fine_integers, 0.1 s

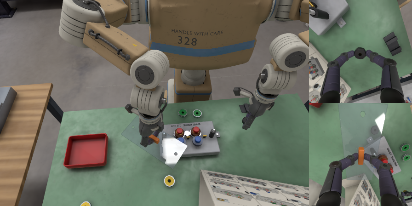R 426 -187 119, -1 0 -100, -83 55 0, 8, tips 0 -11 146, 0 13 146. L 341 153 88, 0 0 -100, -88 48 0, 25, tips 0 20 145, 0 -21 147. Base. Camera 702 -147 731, -56 -5 -82, -3 100 -5
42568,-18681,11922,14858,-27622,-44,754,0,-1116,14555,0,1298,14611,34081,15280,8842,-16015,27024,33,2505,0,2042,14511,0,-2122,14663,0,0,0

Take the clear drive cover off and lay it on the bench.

43896,-22751,9895,11400,-29249,-34,0,0,911,13472,0,-1673,12927,34090,15262,8844,-16016,27025,42,1021,0,532,13909,0,268,13765,13,4,0
